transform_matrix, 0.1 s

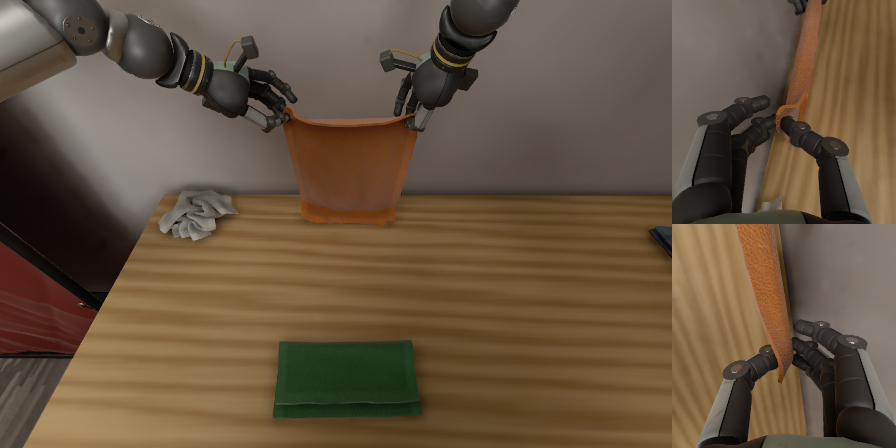R 663 -142 1139, 39 15 -91, 92 -8 38, 0, tips 0 -3 144, 23 21 146, 0 13 149, -23 15 147. L 664 102 1151, 35 -71 -61, -92 -15 -35, 0, tips 0 4 142, 23 -24 147, 0 -11 148, -23 -24 147. Base. Head 0 49. Camera 134 1 1443, 66 0 -75, 0 -100 0
right matrix: 0.018 0.922 0.386 0.663 0.986 -0.082 0.149 -0.142 0.169 0.378 -0.910 1.139; gripper: 0.000; thumb: 0.000 -0.003 0.144; index: 0.023 0.021 0.146; middle: 0.000 0.013 0.149; ring: -0.023 0.015 0.147
left matrix: -0.153 -0.924 0.349 0.664 -0.687 -0.154 -0.710 0.102 0.710 -0.349 -0.612 1.151; gripper: 0.000; thumb: 0.000 0.004 0.142; index: 0.023 -0.024 0.147; middle: 0.000 -0.011 0.148; ring: -0.023 -0.024 0.147
base: 0.000 0.000 0.000
head: 0.001 0.850

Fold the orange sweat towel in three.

right matrix: 0.006 0.933 0.359 0.637 0.983 -0.072 0.171 -0.142 0.185 0.352 -0.918 1.116; thumb: 0.000 0.014 0.133; middle: 0.000 -0.008 0.140
left matrix: -0.140 -0.935 0.326 0.637 -0.698 -0.140 -0.702 0.102 0.702 -0.326 -0.633 1.126; gripper: 0.001; thumb: 0.000 -0.009 0.135; index: 0.023 -0.025 0.147; middle: 0.000 0.006 0.141
head: 0.001 0.852
